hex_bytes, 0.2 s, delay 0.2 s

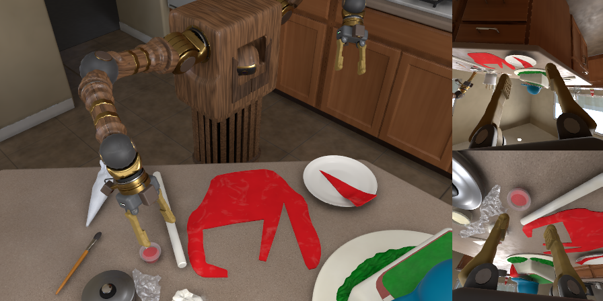R -167 757 613, 29 94 -19, 60 -2 80, 66. L 376 667 1166, -10 68 -73, 95 27 13, 64. Camera 845, -1 65 76, 100 1 0

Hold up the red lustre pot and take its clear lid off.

80080080080080080056A8008008008008008005B5
